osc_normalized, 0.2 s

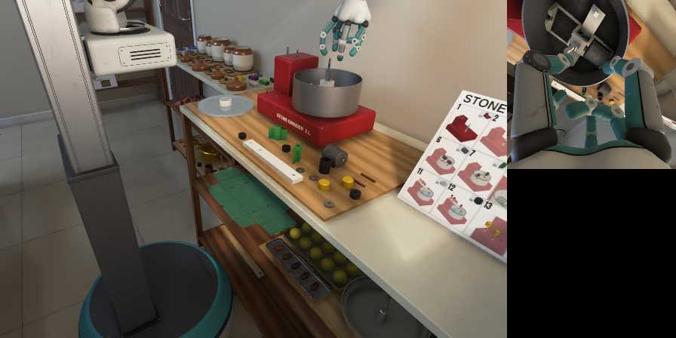R 659 -204 1135, -3 10 -99, -31 -95 -9, 62, tips 0 -55 147, 39 -12 147, -12 -17 93, -24 33 147, -52 -17 147. Base. Camera -114 -933 1347, 45 72 -53, 85 -52 0

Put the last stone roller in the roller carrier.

[-0.072, -0.093, -0.023, -0.010, 0.008, 0.406, 0.22, 0.000, 0.000, 0.000, 0.000, 0.000, 0.000, 0.000, 0.000, 0.000, 0.000, 0.000, 0.000, 0.000, 0.000, 0.000, 0.000, 0.000, 0.000]
